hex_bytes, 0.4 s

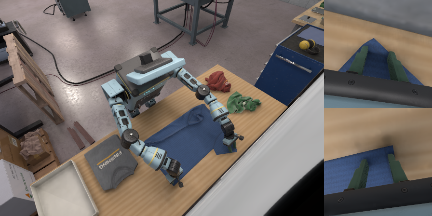R 53 1188 288, 7 99 -7, -78 1 -63, 40. L 497 1189 501, 33 85 -40, -77 0 -63, 40. Base. Camera 1207, -2 80 60, 100 3 0

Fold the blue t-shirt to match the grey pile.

8017FE844800800800A30803800817800800800A2B800800800
